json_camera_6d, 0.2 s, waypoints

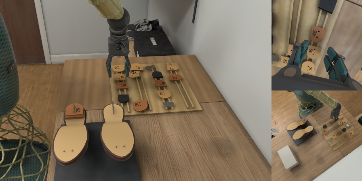R -74 -83 1137, -4 82 57, -99 5 -14, 60. Base. Camera 655, 3 -82 -58
{"arm": {"position": [-0.074, -0.083, 1.137], "rotation": [0.140, 0.571, -0.809, -0.989, 0.049, -0.136], "gripper": 0.060}, "base": [0.000, 0.000, 0.000]}

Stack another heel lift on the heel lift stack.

{"arm": {"position": [-0.071, -0.085, 1.145], "rotation": [0.140, 0.574, -0.807, -0.990, 0.054, -0.133], "gripper": 0.060}, "base": [0.000, 0.000, 0.000]}
